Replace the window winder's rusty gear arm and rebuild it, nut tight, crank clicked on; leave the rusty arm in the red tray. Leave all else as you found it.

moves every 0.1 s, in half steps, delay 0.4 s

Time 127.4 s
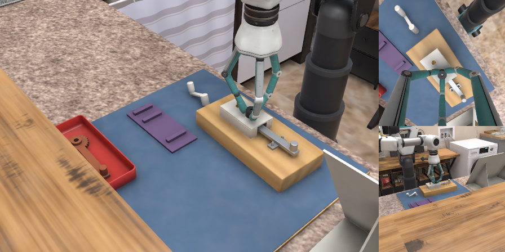C541 R527638422500600500577500436017t500486698i514506699m487509699e470559493

R502498497500582500500
R502498497500574500500t500528488i461487481m536474479
R502498497500570500500t500531486i457484478m539472476e500506503
R502498497499570502500t500532485i455484476m541471474
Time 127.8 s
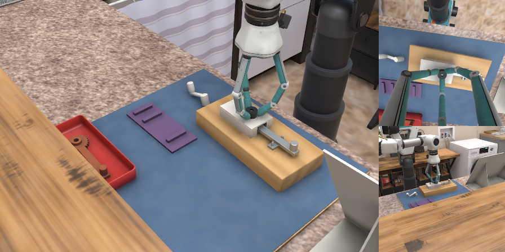C541 R528638422500600500509500400017t500486698i513507699m487508699e471563494

R501496498499570502500m540471475
R501496498499570502500t500532486
R501496498500570500500
R501496498500568500500
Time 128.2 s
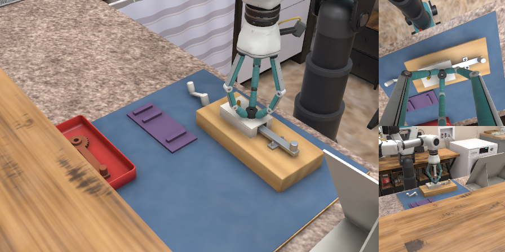C541 R528638422500600500473500404017t500486698i513506698m487508699e471565494

R502496497500566500500i453488476m538467474
R502496497500554500500i452490476m537464474
R501496496500542500500
R500496497499530502500i451492477m535463475
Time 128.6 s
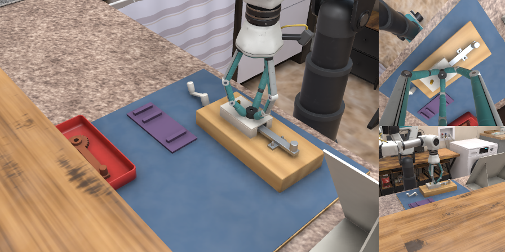C541 R528638422499600500437500422016t500487698i515504698m489511699e472567494

R500496497499526502500i451493477m534462475
R501496498499524502500i451495477m534461475
R501496498500524500500
R501496498500524500500t501531487i451496477m534460475
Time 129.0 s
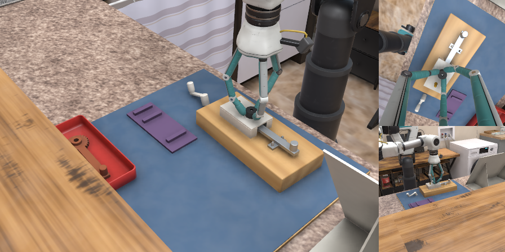C541 R528638422500600501417500444017t500487698i515503698m490512699e472569494

R500496497500524500500t501530487i450497477m533459474
R503498500500496500500
Rt501530487i450498477m533458474
Rt501530487i450499477m532457474
